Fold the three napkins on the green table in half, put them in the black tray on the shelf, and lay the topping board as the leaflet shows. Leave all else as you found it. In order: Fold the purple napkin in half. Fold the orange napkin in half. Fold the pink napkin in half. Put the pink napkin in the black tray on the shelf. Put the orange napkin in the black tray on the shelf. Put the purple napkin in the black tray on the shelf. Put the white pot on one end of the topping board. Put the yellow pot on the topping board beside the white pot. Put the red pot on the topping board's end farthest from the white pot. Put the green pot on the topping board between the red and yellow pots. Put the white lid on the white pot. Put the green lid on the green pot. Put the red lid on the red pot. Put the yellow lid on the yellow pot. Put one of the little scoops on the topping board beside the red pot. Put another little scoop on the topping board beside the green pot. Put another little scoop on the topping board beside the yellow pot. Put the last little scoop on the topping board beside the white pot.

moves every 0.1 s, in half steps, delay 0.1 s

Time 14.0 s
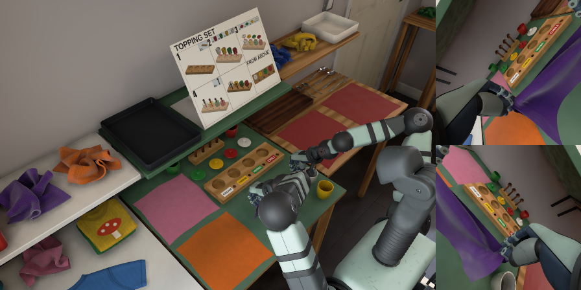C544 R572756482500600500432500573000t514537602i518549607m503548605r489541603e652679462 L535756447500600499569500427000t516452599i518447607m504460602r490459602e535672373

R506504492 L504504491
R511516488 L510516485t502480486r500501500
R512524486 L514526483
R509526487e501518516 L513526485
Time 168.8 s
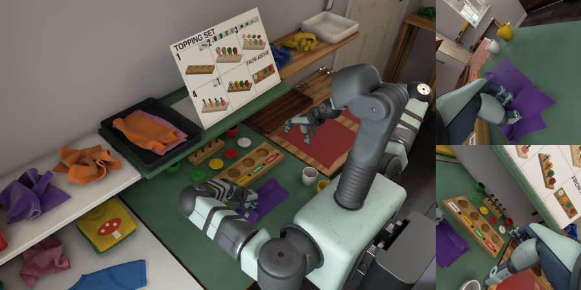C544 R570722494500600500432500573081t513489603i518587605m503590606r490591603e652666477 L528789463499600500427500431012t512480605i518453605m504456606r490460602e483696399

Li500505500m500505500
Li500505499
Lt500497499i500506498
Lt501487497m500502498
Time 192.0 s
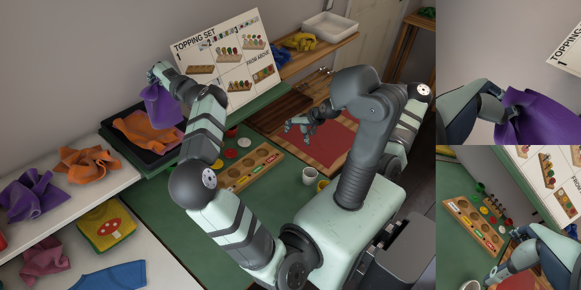C544 R570722494500600500432500573081t513489603i518587605m503590606r490591603e652667477 L456639465447564556544577454000t512472604i518460605m503461606r489461602e489629356

L458502539
L460502540
L460502540503500502500
L462502537
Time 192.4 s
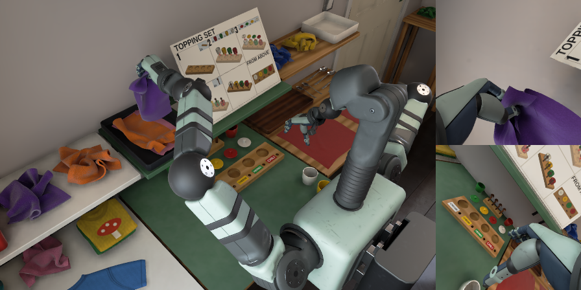C544 R570722494500600500432500573081t513489603i518587605m503590606r490591603e652667477 L447639474446562557543578455000t512472604i518460605m503461606r489461602e487632364

L475502522
hold
hold
hold
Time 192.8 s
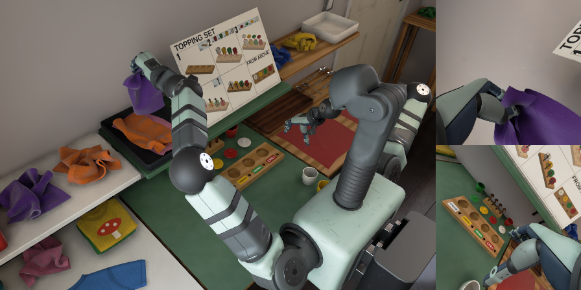C544 R570722495500600500432500573081t513489603i518587605m503590606r490591603e652667477 L442640479446562557543579455000t512472604i518460605m503461606r489461602e487635370

hold
hold
hold
hold
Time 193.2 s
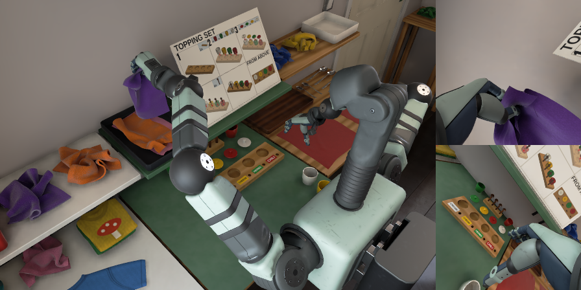C544 R570722494500600500432500573081t513489603i518587605m503590606r490591603e652667477 L443640479446561558543579456000t512472604i518460605m503461606r489461602e487635370

hold
hold
hold
hold
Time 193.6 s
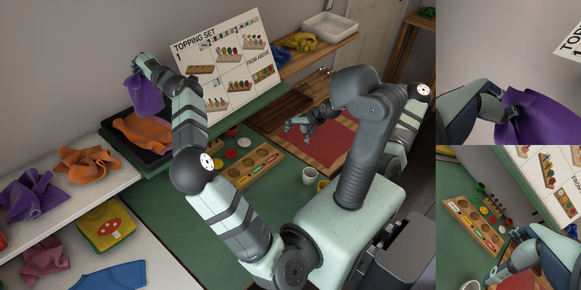C544 R570722494500600500432500573081t513489603i518587605m503590606r490591603e652667477 L443640479446561558543579456000t512472604i518460605m503461606r489461602e487635370

L478500514501500503500
L458504532504500505500
L451510539505500503500
L454510539507500505500
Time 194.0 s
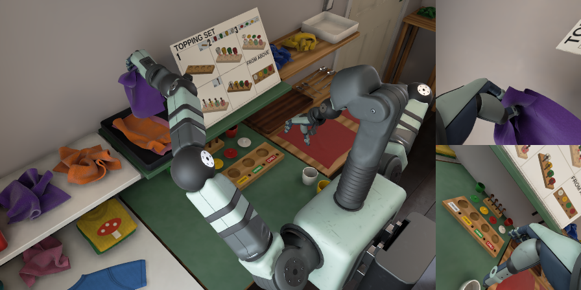C544 R570722494500600500432500573081t513489603i518587605m503590606r490591603e652667477 L437640484445560558541580457000t512472604i518460605m503461606r489461602e487637374

L461512532507500507500
L465514527507500507500
L466518525509500508500
L467526526510500510500
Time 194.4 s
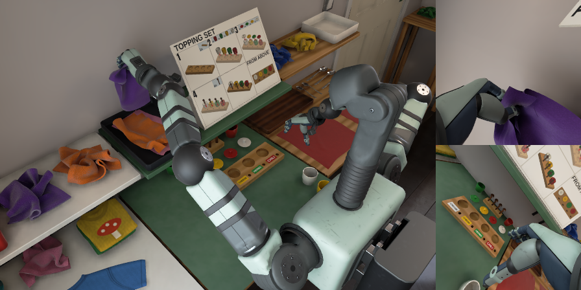C544 R570722494500600500432500573081t513489603i518587605m503590606r490591603e652667477 L428643491442555561538584460000t512472604i518460605m503461606r489461602e486644383

L472532522510500510500
L480534515508500506500
L489530505
L499524494
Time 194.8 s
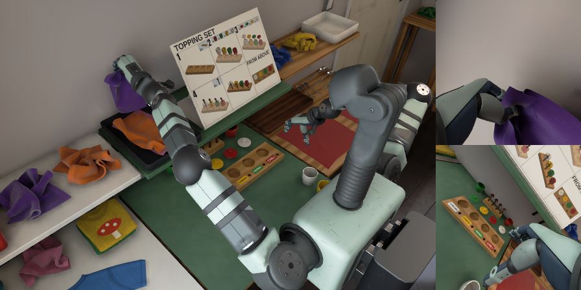C544 R570722495500600500432500573081t513489603i518587605m503590606r490591603e652667477 L423650497440548564533588465000t512472604i518460605m503461606r489461602e485652389

L504522491498500499500
L505520489497500498500
L507520490495500497500
L507522490496500495500
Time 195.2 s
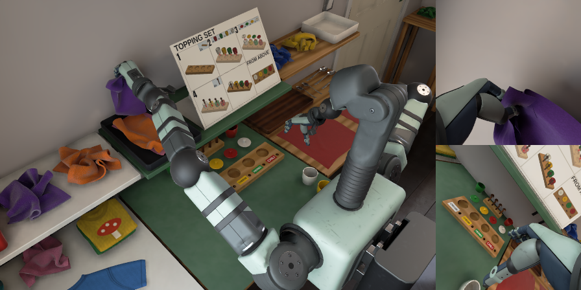C544 R570722494500600500432500573081t513489603i518587605m503590606r490591603e652667477 L423655496440549563534587464000t512472604i518460605m503461606r489461602e484653389

L508520488496500495500
L507518486495500494500
L509518484493500493500
L511520484493500493500
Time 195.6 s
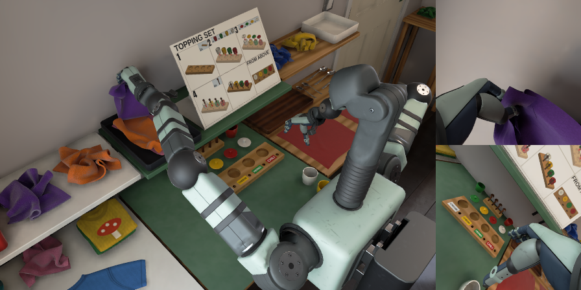C544 R570722494500600500432500573081t513489603i518587605m503590606r490591603e652667477 L425660494442554561538584461000t512472604i518460605m503461606r489461602e483652386

L511518484493500493500
L512516482493500493500
L514516483493500493500
L515516481493500493500
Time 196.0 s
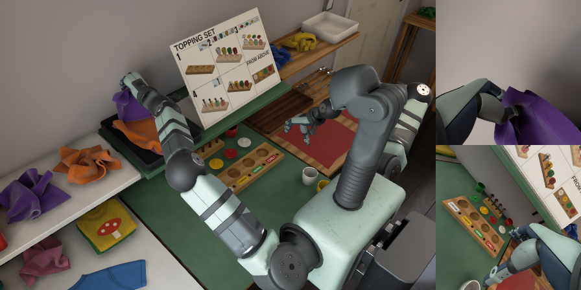C544 R570722494500600500432500573081t513489603i518587605m503590606r490591603e652667477 L428664491445560558542580456000t512472604i518460605m503461606r489461602e482650383

L518514478491500492500
L517512475490500493500
L519512476490500493500
L519514476491500492500
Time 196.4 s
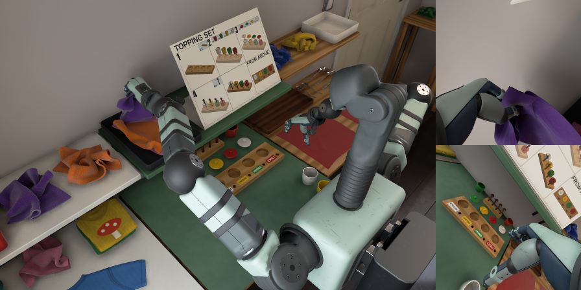C544 R570722494500600500432500573081t513489603i518587605m503590606r490591603e652667477 L431668487449567554546574451000t512472604i518460605m503461606r489461602e481647380

L519512476492500490500e495496487
L519514476490500490500e495498487
L519514476490500490500
L519514476491500492500
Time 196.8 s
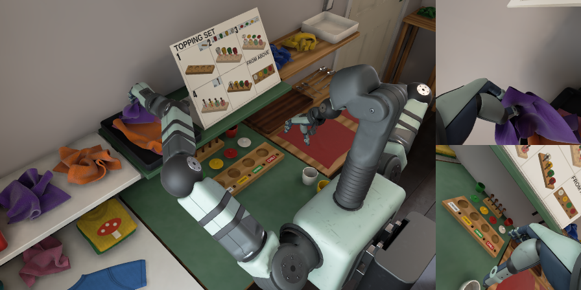C544 R570722494500600500432500573081t513489603i518587605m503590606r490591603e652667477 L435671483454574549551568446000t512472604i518460605m503461606r489461602e481645376

L519514476490500490500
L518516478490500490500
L518516478490500490500
L518516478488500489500
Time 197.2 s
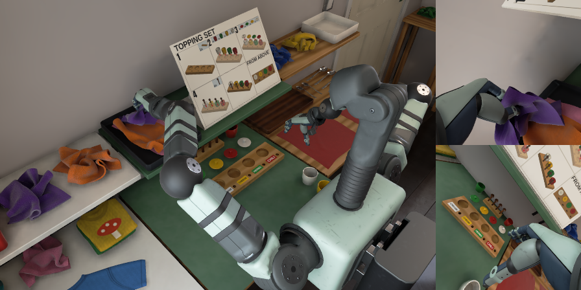C544 R570722494500600500432500573081t513489603i518587605m503590606r490591603e652667477 L440675479459580544555560442000t512472604i518460605m503461606r489461602e481643374

L516516477488500489500
L518518478488500489500
L518518478488500489500
L516518480488500489500
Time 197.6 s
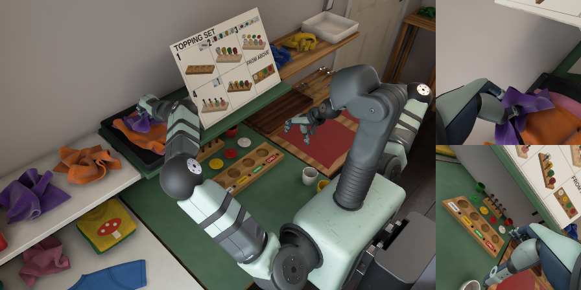C544 R570722494500600500432500573081t513489603i518587605m503590606r490591603e652667477 L443679475466587536559550437000t512472604i518460605m503461606r489461602e481642372

L514516480491500489500
L514516480490500490500
L512516482490500490500i496522487
L514516483490500490500
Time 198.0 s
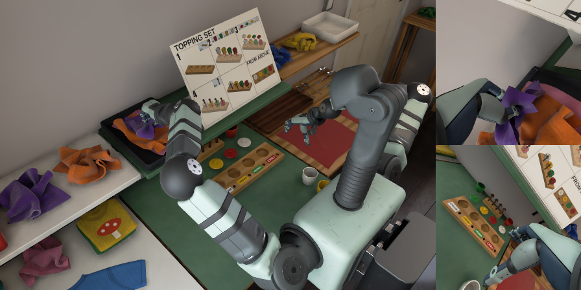C544 R570722494500600500432500573081t513489603i518587605m503590606r490591603e652667477 L447683471472592529563540433000t512472604i518460605m503461606r489461602e481641371

L513516485490500490500
L513516485491500492500i496522487
L511516484491500492500
L511516484491500492500
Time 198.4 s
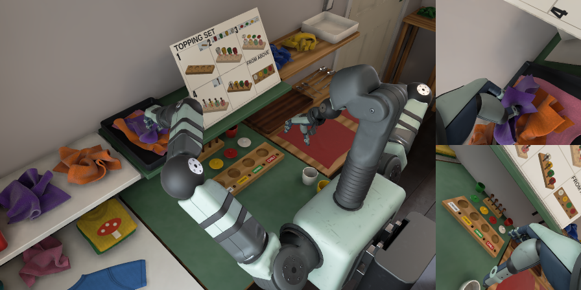C544 R570722494500600500432500573081t513489603i518587605m503590606r490591603e652667477 L450687468478595523565531431000t513472604i518460605m503461606r489461602e482641372

L510516485490500490500
L510516485491500492500
L509516487491500492500
L509516487491500492500
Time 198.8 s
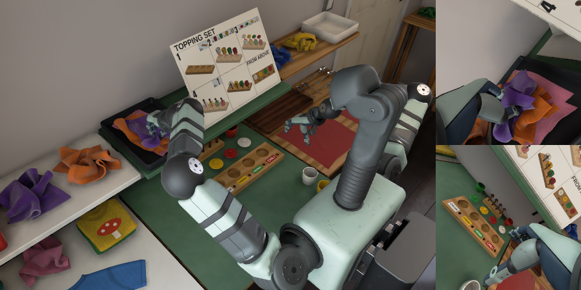C544 R570722494500600500432500573081t513489603i518587605m503590606r490591603e652667477 L452691465485597516567522429000t513472604i518460605m503461606r489461602e482641372

L508516488491500492500
L508516488493500493500
L504508491495500497500
hold
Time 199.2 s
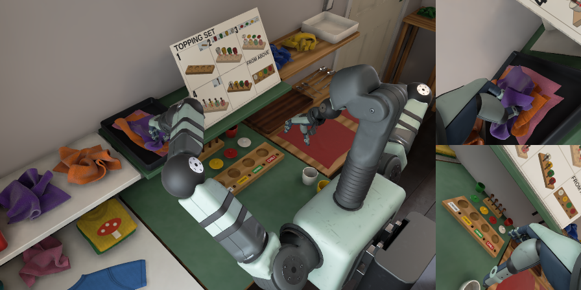C544 R570722494500600500432500573081t513489603i518587605m503590606r490591603e652667477 L454695463490599510568514428000t513472604i518460605m503461606r489461602e482641373

hold
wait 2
L498504499498500496500
L497508501493500493500
L497510501491500492500
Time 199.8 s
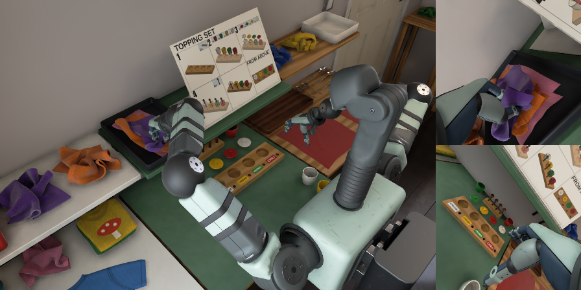C544 R570722494500600500432500573081t513489603i518587605m503590606r490591603e652667477 L454695463491599509568513428000t513472604i518460605m503461606r489461602e482642374

L497508501491500492500
L496508499490500490500
L496508499491500492500
hold
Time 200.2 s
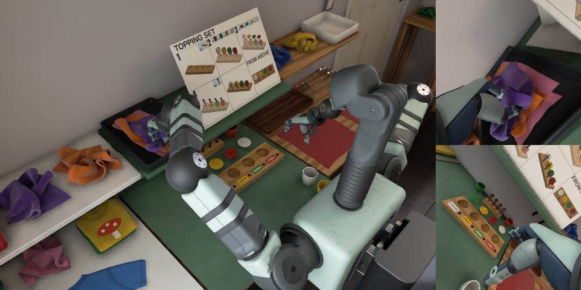C544 R570722494500600500432500573081t513489603i518587605m503590606r490591603e652667477 L453697464498600502569503427000t513472604i518460605m503461606r489461602e484643378

L499502497498500499500
hold
hold
L499504497
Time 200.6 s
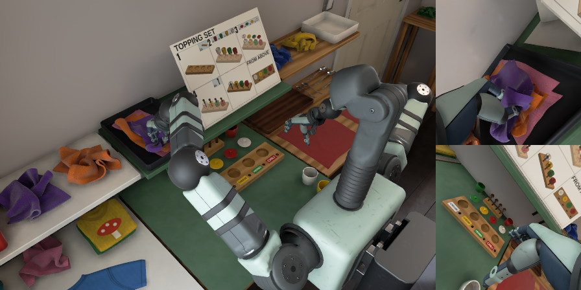C544 R570722494500600500432500573081t513489603i518587605m503590606r490591603e652667477 L453697464500600500568500427000t513472604i518460605m503461606r489461602e484643380

L499508497t505463480
Lt504471487i498515492m501506495r500497500
Lt501487496i499500498m501494499r500494499
Lt500500499i500491500m500489500r500488500
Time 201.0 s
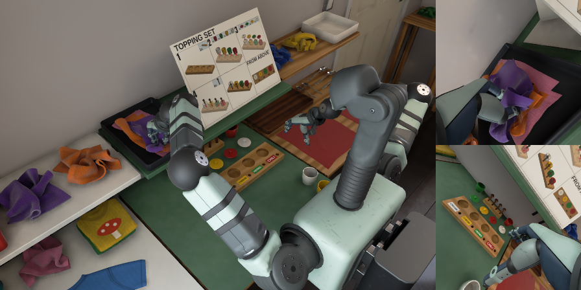C544 R570722494500600500432500573081t513489603i518587605m503590606r490591603e652667477 L453698464500600500569500427000t513472604i518460605m502461606r489461602e484644380

Lt500503500i500488500m501488500r500489500
Lt500505501i500489500m501490500r501491500
Li500494501m501496500r500496500
Li500499501
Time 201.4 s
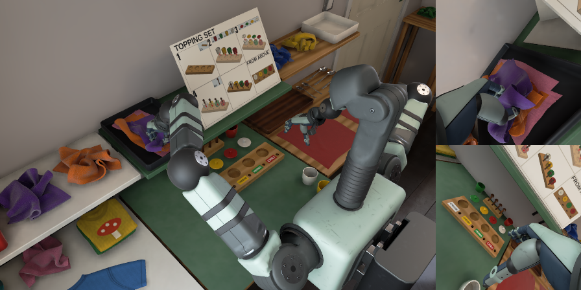C544 R570722494500600500432500573081t513489603i518587605m503590606r490591603e652667477 L453699464500600500568500427012t512472604i518448605m503448605r489449602e484644380

Lt500502500i500499500m500499500r500498500
Lt500505500i500496500m500495500r500495500
Lt500506500i500494500m500494500r500494500
hold
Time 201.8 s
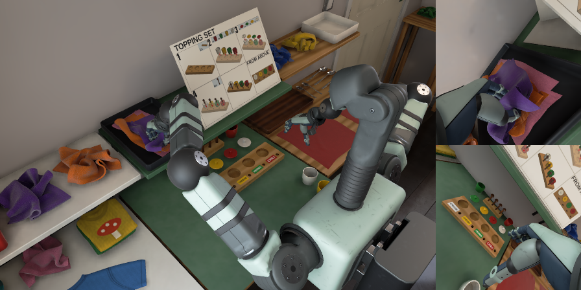C544 R570722494500600500432500573081t513489603i518587605m503590606r490591603e652667477 L453699464500600500568500427020t512477605i518444605m503444605r489444602e484644380

Li500498500
Lr500499500
hold
Lt500504500i500496500m500496500r500496500
Lt500507500i500493500m500493500r500493500
Lm500494500
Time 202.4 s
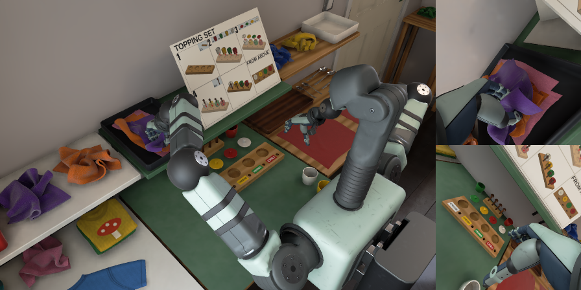C544 R570722494500600500432500573081t513489603i518587605m503590606r490591603e652667477 L453699464500600500569500427028t512481605i518441606m504440605r489440602e484644380

hold
hold
hold
hold
L501484496t500501500r500499500
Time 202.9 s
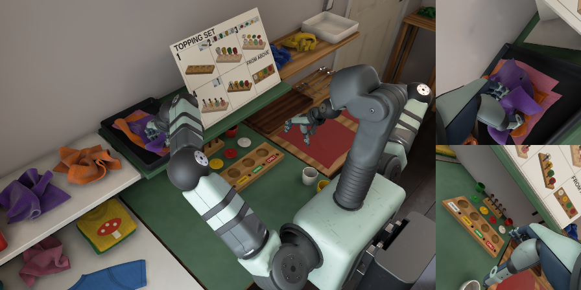C544 R570722494500600500432500573081t513489603i518587605m503590606r490591603e652667477 L453699464500600500569500427040t512487605i518434606m503434605r489434602e484644380

L499468497i500499500m500499500
L501460498t500505500i500496500m500496500r500496500
L501460496t500501500i500499500m500499500r500499500
L502456494t500504500i500497500m500497500r500497500
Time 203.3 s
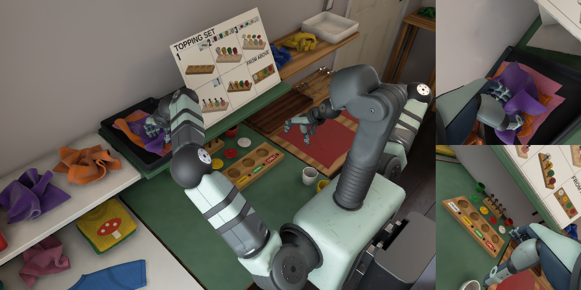C544 R570722494500600500432500573081t513489603i518587605m503590606r490591603e652667477 L453693464500600500568500427042t512488605i518433606m503433605r489433602e486642380

L502456489t500501500i500499500m500499500r500499500
L504452483t500505500i500495500m500495500r500495500e512488501
L506450477t500501500i500499500m500499500r500499500
L508448474t500504500i500496500m500496500r500496500
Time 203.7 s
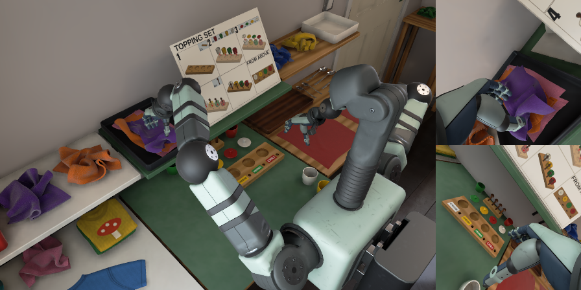C544 R570722494500600500432500573081t513489603i518587605m503590606r490591603e652667477 L454684463500600500568500427048t512491605i518430606m503430605r489430602e489639380

L508450474
L507470483
hold
L499498497
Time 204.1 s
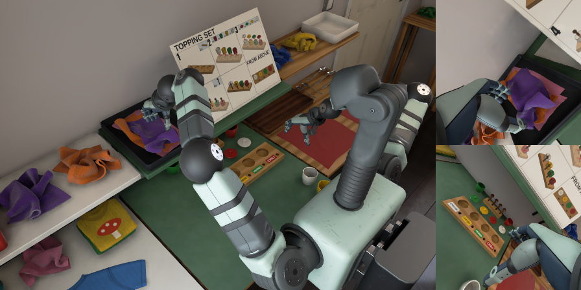C544 R570722494500600500432500573081t513489603i518587605m503590606r490591603e652667477 L455675459500600500569500427055t512494605i518427606m503427605r489426602e492635377

L499500497
hold
hold
L502498494
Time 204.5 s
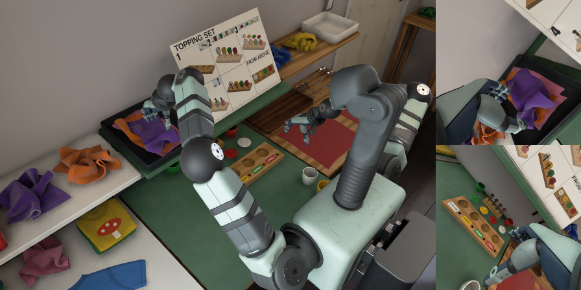C544 R570722494500600500432500573081t513489603i518587605m503590606r490591603e652667477 L455675459500600500569500427055t512495605i518427606m503427605r489426602e492635377

L502498494
hold
hold
L483518500500508500500t501499500i500501500m500501500r500502500
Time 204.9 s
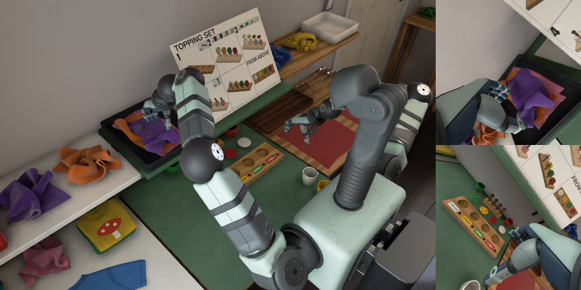C544 R570722494500600500432500573081t513489603i518587605m503590606r490591603e652667477 L456674459500600500569500427056t512495605i518427606m503427605r489426602e492634377

L467536506500518500500t501496500r500503500
L462544505500520500500t501486499i500507500m500504499
L467542506500518500500t500498500i500502500m500503500r500502500
L476538503502514501500t499500500i500499500m500501500r500502500
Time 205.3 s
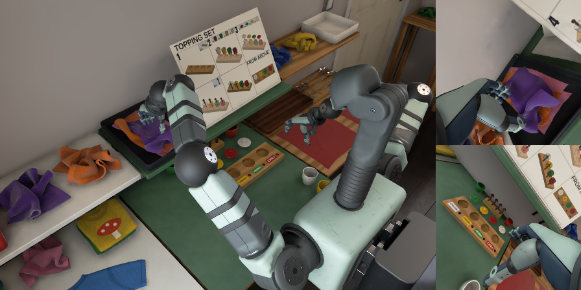C544 R570722494500600500432500573081t513489603i518587605m503590606r490591603e652667477 L450681460500600499561500421049t513490605i518429606m503428605r489428602e487638377

L487536501503508499500t500504500i500501499m500502500r500502500
L497536498501504498500t500501500i500502500
L499536497i500502500
L499538497
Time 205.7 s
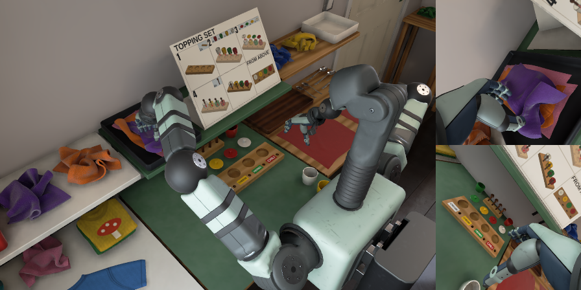C544 R570722494500600500432500573081t513489603i518587605m503590606r490591603e652667477 L447689461500600500555500417047t513490604i518431605m503431605r489430602e483642376

L499536494
L501534496
L501530496
L501518496
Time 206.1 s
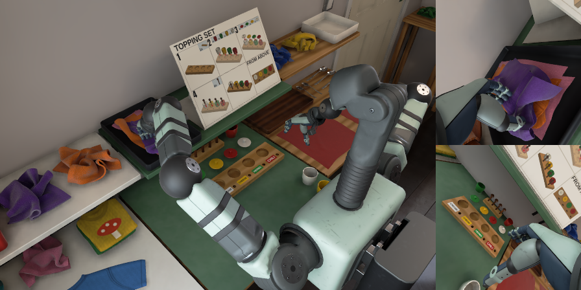C544 R570722494500600500432500573081t513489603i518587605m503590606r490591603e652667477 L446697461500600500555500416046t513490604i518431605m503431605r489431602e480645375

hold
hold
hold
hold
hold
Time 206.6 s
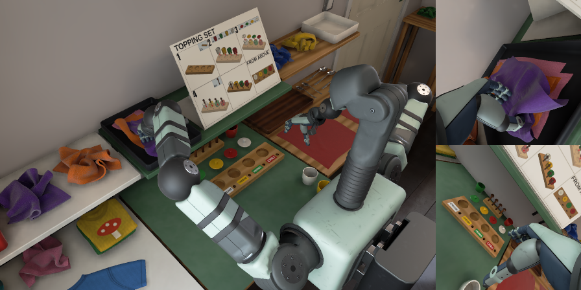C544 R570722494500600500432500573081t513489603i518587605m503590606r490591603e652667477 L446699461500600500555500417046t512490604i518431605m503431605r489431602e479646375

L501504498t501501500i500499500m500499500r500499500
L500504500t501502500i500498500m500498501r500498500
Lt501504500i500497500m500496501
L498504499t501503500i500498500m500497500
L498504499t501505500i500497500m500495500r500497500
L498504499t501504500i500499500m500497500r500498500
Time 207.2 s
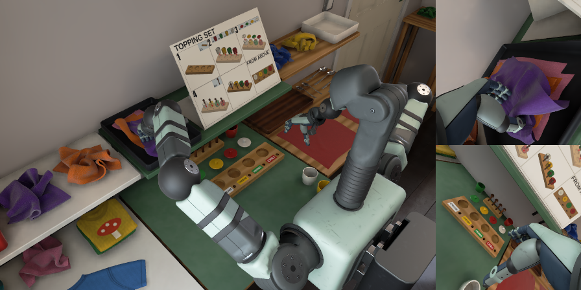C544 R570722494500600500432500573081t513489603i518587605m503590606r490591603e652667477 L446699462500600500555500417051t512492604i518429605m503429605r489429602e479646375

L499504502t501506500i500496500m500494500r500496500
Lt501504500i500498500m500496500r500498500
L498504499t502507500i500496500m500493500r500496500
L497504501t502505500i500498500m500496500r500498500
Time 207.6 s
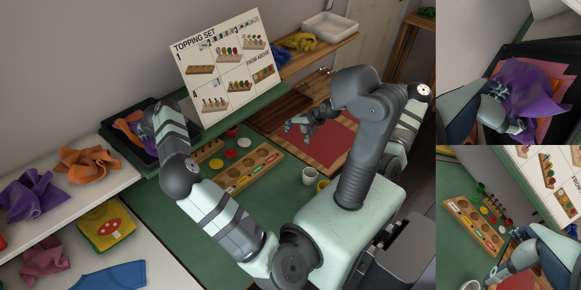C544 R570722494500600500432500573081t513489603i518587605m503590606r490591603e652667477 L446699462500600500555500416058t512496604i518426606m503425605r489425602e480646376

L497504501t502507500i500496500m500493500r500496500
L497504501
L497502501t501506500i500496500m500492500r500496500
L497502501
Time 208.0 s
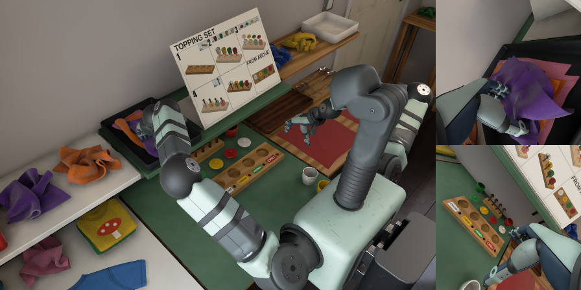C544 R570722494500600500432500573081t513489603i518587605m503590606r490591603e652667477 L445699463500600500555500416069t513502604i518422606m503420605r489422602e480647377

hold
L501504498t500496501i500502500m500501500r500502500
Lt500485501i500508500m500506500r500505500
Lt500474501i499513501m500509500
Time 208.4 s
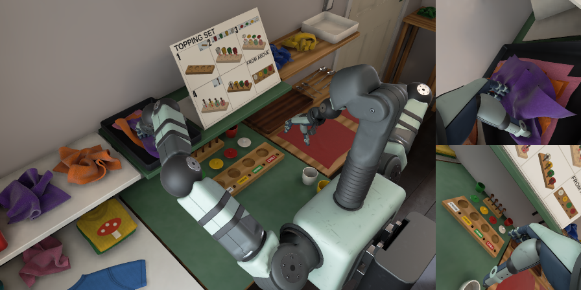C544 R570722494500600500432500573081t513489603i518587605m503590606r490591603e652667477 L445699464500600500555500416075t513505605i518420606m503416605r489420602e480647378

Lt501471499i499514500m500509500
Lt501481499i500508500m500507500r500503500
L497506498t501493498i500504499m500505500r500505500
Lt501491497i500511498m500513499r500508500
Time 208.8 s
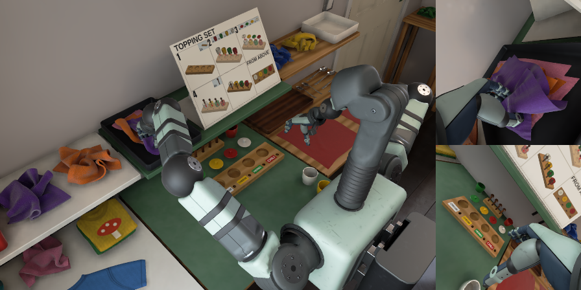C544 R570722494500600500432500573081t513489603i518587605m503590606r490591603e652667477 L445699464500600500555500416040t513482605i517433606m503426605r489425602e480647378

Lt500495498i500509499r500510500
Lt500497499i500506499m500508500r500509500
L499504497t500507501i500495501m500497501r500500501
L498504499t500505501i500497501m500499501r500501500
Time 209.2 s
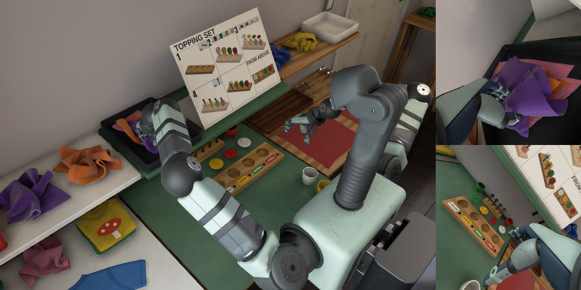C544 R570722494500600500432500573081t513489603i518587605m503590606r490591603e652667477 L445699464500600500555500416027t513478603i517440605m503437604r489435602e480647378

L497504501t500510501i501493501m500496501r500496500
L494504501t500505500i501497500m500501500r500501499
L494504501t500508500i501494499m500496500r500497500
L496504502t500504500i500498499m500499500r500501500
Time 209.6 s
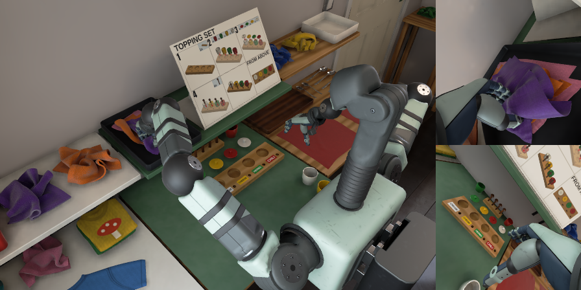C544 R570722494500600500432500573081t513489603i518587605m503590606r490591603e652667477 L444699465500600500555500416038t513486604i518435606m503434605r489433602e481647379

L496504502t500507500i500495500m500495500r500497500
L497504501t500509500i500494500m500492500r500494500
L498504499t500513500i500492501m500487500r500490500
Lt500516499i500490500m500484499r500489500
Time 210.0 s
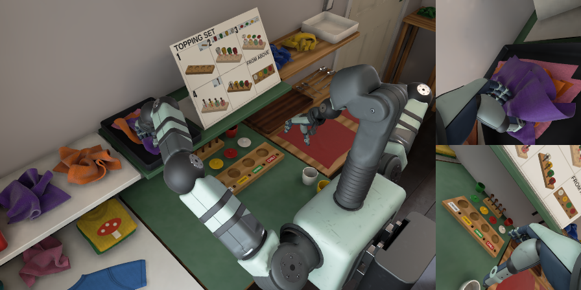C544 R570722494500600500432500573081t513489603i518587605m503590606r490591603e652667477 L443699466500600500555500417049t513492604i518430605m503431605r489431602e481648381

Lt500518498i500489500m501482499r500489500
Lt501518496i499489500m501481498r500489500
Lt501515494i500487497m501482497r501490500
Lt501506497i500489496
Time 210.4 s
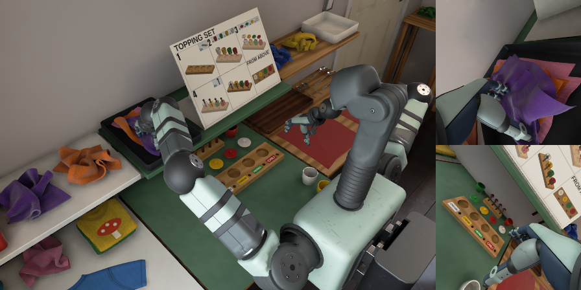C544 R570722494500600500432500573081t513489603i518587605m503590606r490591603e652667477 L443699466500600500555500417081t512512603i518417605m504411604r489417603e481648381

Lt500497501i500491496m499501501
L499484497t500492504i500496498m499508503
L501462496i500502502m499509503
L501448496i500505503m500506502
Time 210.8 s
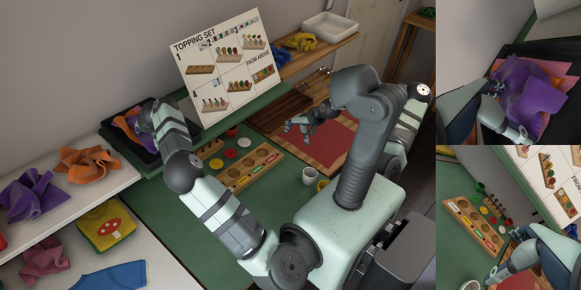C544 R570722494500600500432500573081t513489603i518587605m503590606r490591603e652667477 L443699466500600500555499416081t513515601i518406601m504404604r490410602e481648381

L501448496
L505450493500498500500m500501500
L510454490500496500500
L518452481502490501500e516482499
